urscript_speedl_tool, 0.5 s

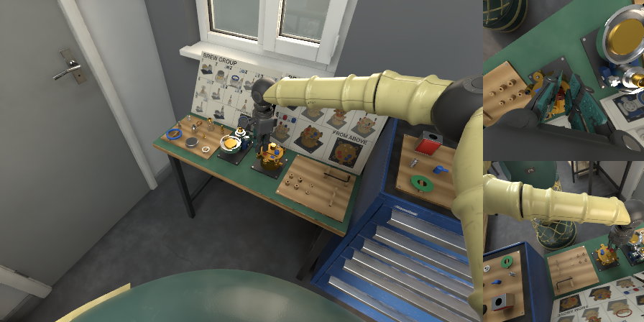R 74 619 643, 0 100 0, -25 0 97, 17. Camera 1472, 0 74 67, 100 0 0

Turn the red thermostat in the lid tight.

speedl(in_tool([-0.013, 0.031, 0.000, 0.00, -0.01, 1.64]), a=5)
rq_move(194)
